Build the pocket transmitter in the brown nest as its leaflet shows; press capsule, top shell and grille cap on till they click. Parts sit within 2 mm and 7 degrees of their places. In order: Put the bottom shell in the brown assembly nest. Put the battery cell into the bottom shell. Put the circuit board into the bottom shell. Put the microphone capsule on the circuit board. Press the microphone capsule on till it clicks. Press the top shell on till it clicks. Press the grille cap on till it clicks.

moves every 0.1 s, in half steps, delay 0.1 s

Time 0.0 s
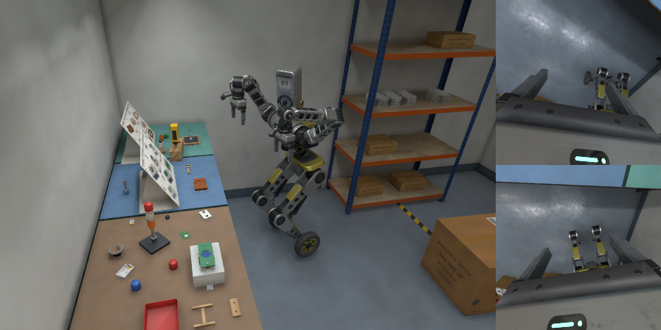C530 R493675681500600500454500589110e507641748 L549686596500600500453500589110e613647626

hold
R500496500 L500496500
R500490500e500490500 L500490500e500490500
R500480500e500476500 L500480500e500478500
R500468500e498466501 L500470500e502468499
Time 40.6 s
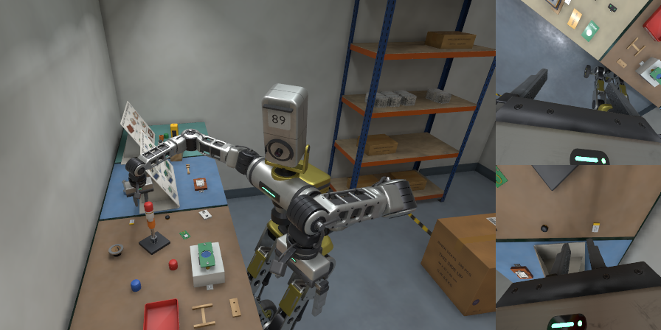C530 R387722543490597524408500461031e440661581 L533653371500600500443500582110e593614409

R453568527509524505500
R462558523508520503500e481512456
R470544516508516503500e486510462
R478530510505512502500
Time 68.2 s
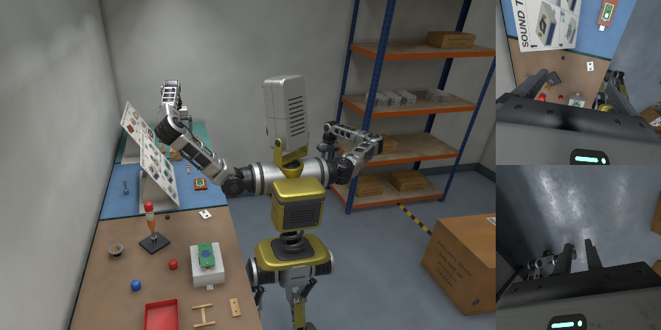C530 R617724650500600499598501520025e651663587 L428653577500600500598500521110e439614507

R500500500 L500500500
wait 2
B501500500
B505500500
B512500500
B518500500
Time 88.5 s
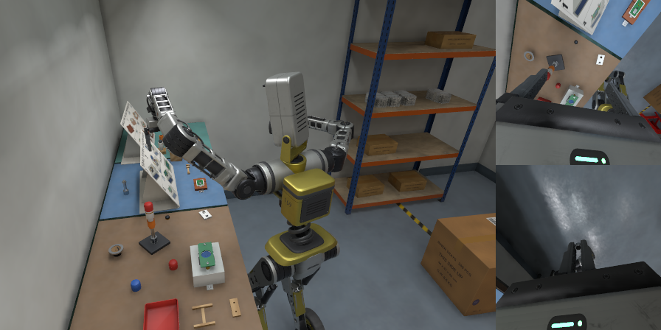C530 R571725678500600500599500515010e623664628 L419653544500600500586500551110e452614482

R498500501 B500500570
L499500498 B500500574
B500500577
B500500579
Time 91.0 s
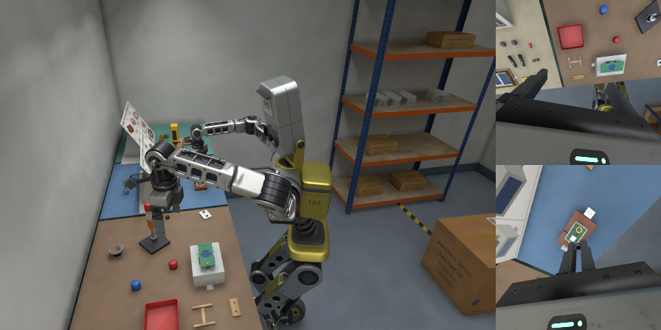C530 R442725631500600500551500586010e513665640 L451653429500600500514500599110e520614416

R505546511500504500500
R504546509500504500500
R503538505500504500500
R502524504
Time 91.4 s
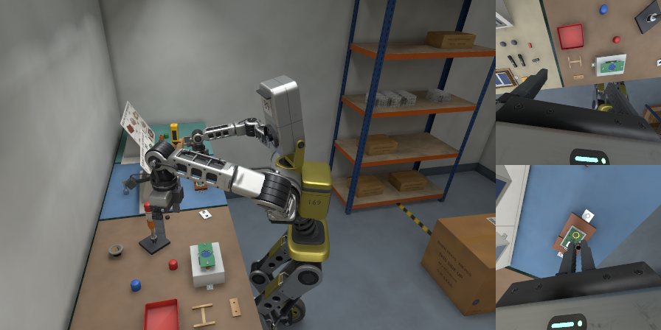C530 R443735633500600500553500585010e513668641 L451653429500600500514500599110e520614416

R501514502
R500510500
hold
hold
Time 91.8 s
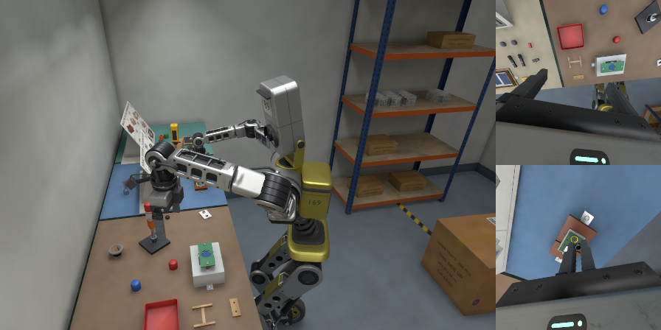C530 R443738633500600500553500584010e513669641 L451653429500600500514500599110e520614416

R500500500
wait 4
R497506499
R496512497
R496514495499502498500
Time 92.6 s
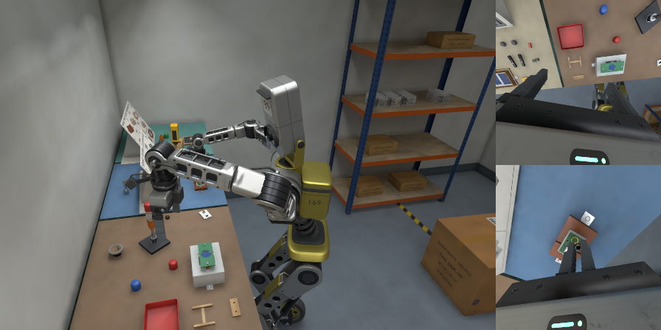C530 R442739633500600500553500585010e513670640 L451653429500600500514500599110e520614416

R495514494497502499500
R495514494
R496512495
R497510499
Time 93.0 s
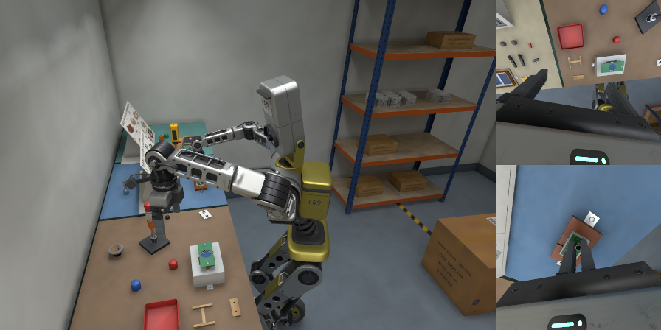C530 R441742632501600499554501584010e511671639 L451653429500600500514500599110e520614416

R498506501
R500504500
R500504500
hold
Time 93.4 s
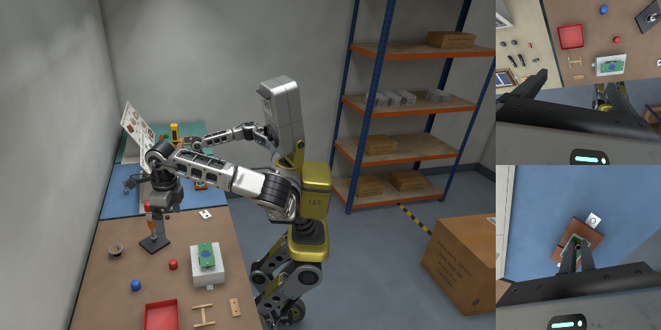C530 R441743632501600499554501584010e511672639 L451653429500600500514500599110e520614416

R500500500499500498500
hold
hold
hold
R500496500
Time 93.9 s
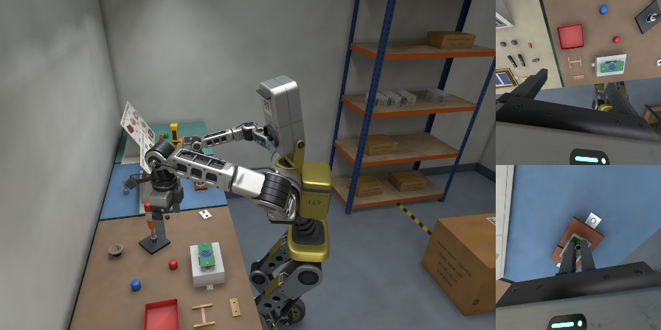C530 R441743632501600498554501584010e510672639 L451653429500600500514500599110e520614416

R500494500
hold
R500498500
hold
R502500499
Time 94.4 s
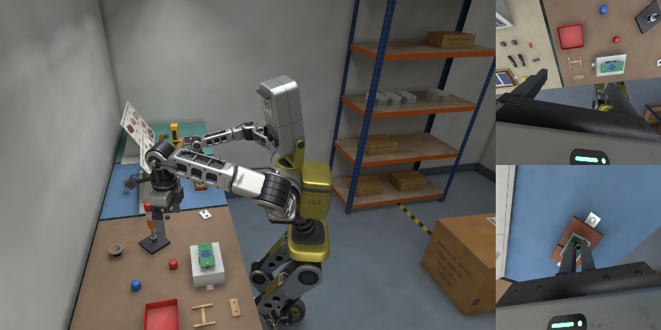C530 R441743632501600498554501584010e510671639 L451653429500600500514500599110e520614416

R502502499
R500504500
hold
R499502498
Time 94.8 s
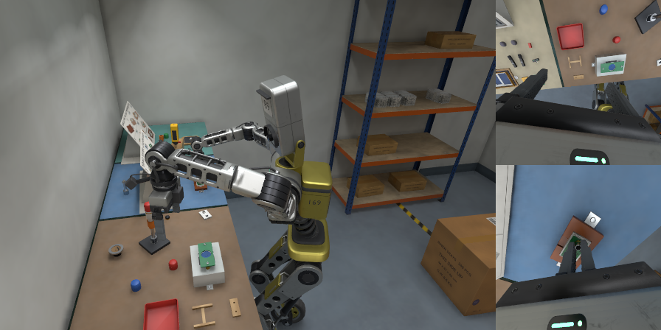C530 R441743632501600498554501584010e510672639 L451653429500600500514500599110e520614416

R500502500
hold
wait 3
R500496500
R500494500
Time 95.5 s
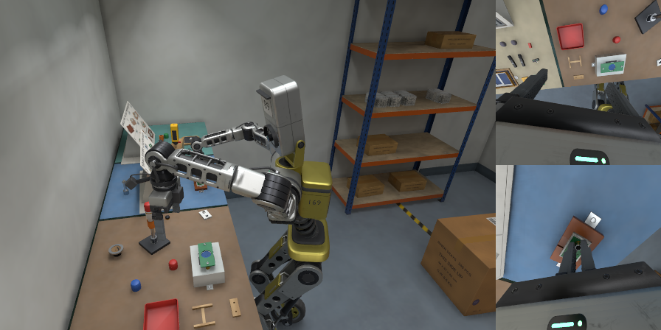C530 R441743632501600498554501584010e510672639 L451653429500600500514500599110e520614416

hold
R502498499499500498500
hold
hold
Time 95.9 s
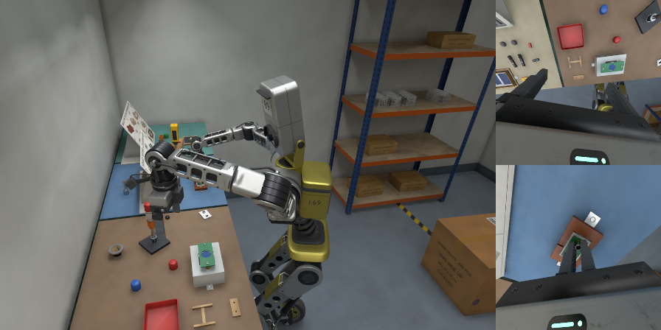C530 R441743632502600498554501584010e510672639 L451653429500600500514500599110e520614416

R500502500
R500504500
R500506500
hold
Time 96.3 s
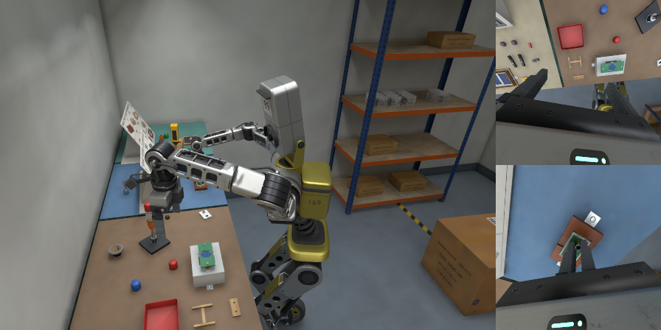C530 R441743632502600498554501584010e510672639 L451653429500600500514500599110e520614416

hold
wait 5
R500500500500500500510
R500498500500500500509
hold
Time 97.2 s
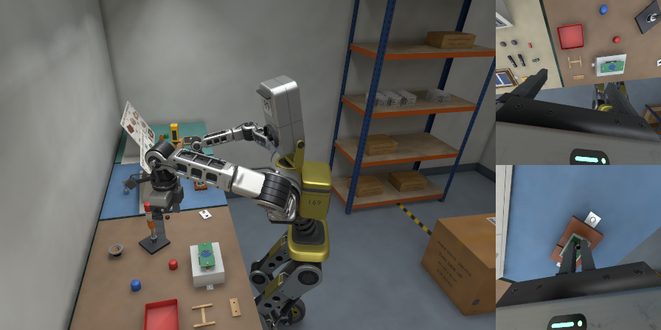C530 R441743632502600498554500584020e510672639 L451653429500600500514500599110e520614416

R500500500
R500500500
R498496501501500502500
R498490501502500504500
R499488503504500503500
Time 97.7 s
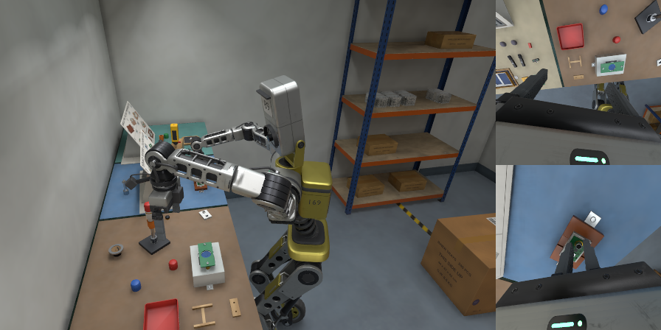C530 R441743632501600498554501584019e511671639 L451653429500600500514500599110e520614416

R499490503
hold
R500498500501500502500
R500500500501500502481e498492501
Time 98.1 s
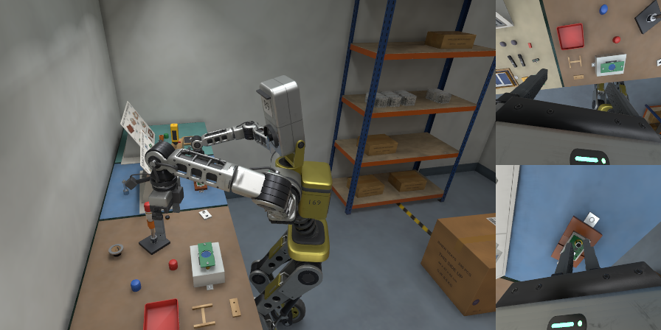C530 R441741632500600500554500584019e511671639 L451653429500600500514500599110e520614416

hold
hold
hold
hold
R500504500
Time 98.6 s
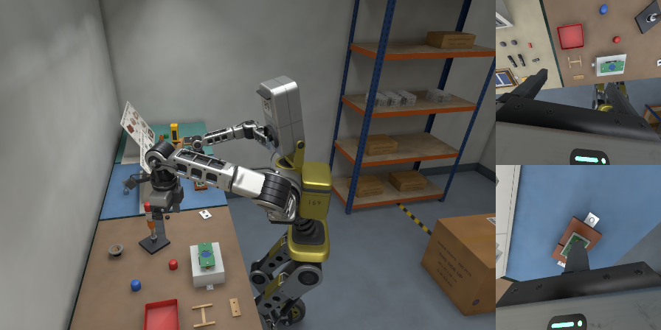C530 R441741632500600500554500584000e511670639 L451653429500600500514500599110e520615416

R500506500
R500510500
R500516500
R500520500
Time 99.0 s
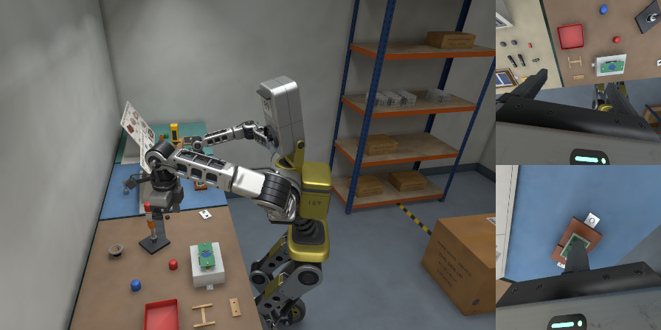C530 R441742632499600500554500584000e511670639 L451653429500600500514500599110e520614416

R500526500
R502534499
R502538499
R502540499
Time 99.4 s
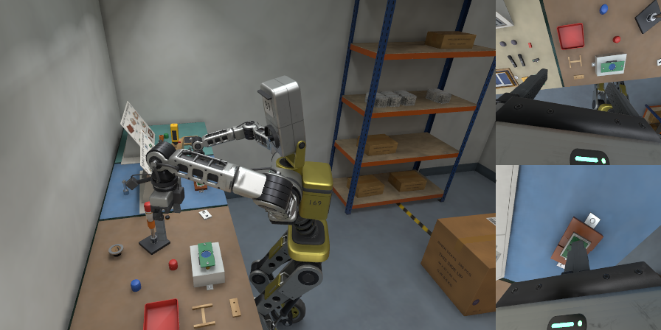C530 R441742632499600501554500584000e511671639 L452653428500600500514500599110e520614416

hold
hold
R502528499
R502516499
R502508499
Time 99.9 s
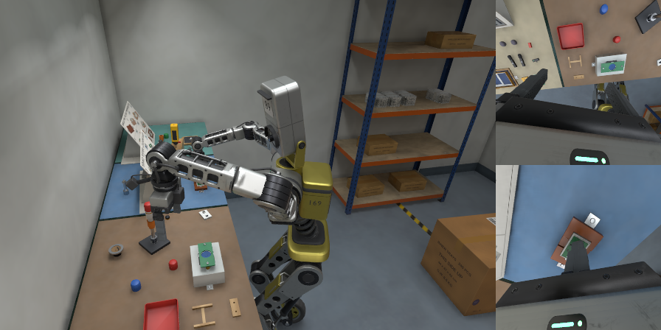C530 R441742632499600501554500584000e511671639 L451653429500600500514500599110e520615416

R500500500
R500500500
R500498500
R500486500
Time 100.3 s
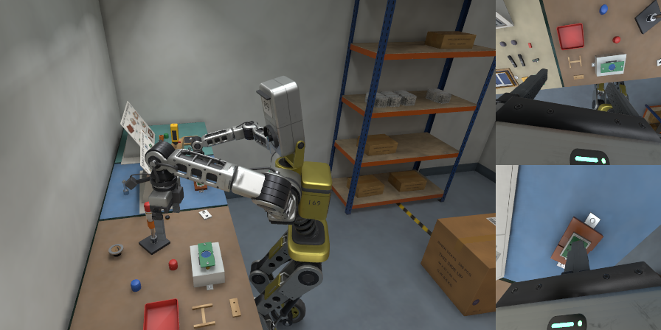C530 R441742632500600500554500584000e511671639 L451653429500600500514500599110e520615416

R500470496500500500540
R505462478500504500540
R512460455500508500540
R516458432500510500530
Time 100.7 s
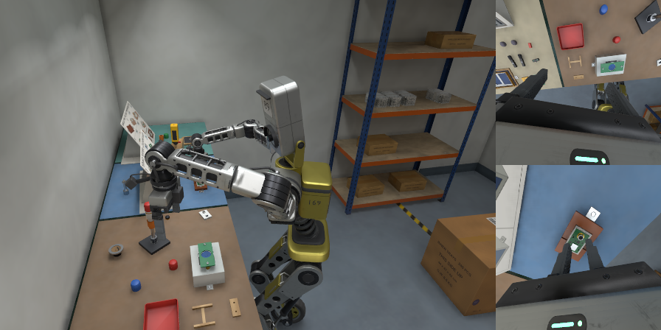C530 R442734627500600500556500583040e512668640 L451653429500600500514500599110e520614416

R519460415499512498500e496480497
R520464408499514498500e490480494
R521470406500514500500e487482491
R521480404500514500500e477488484
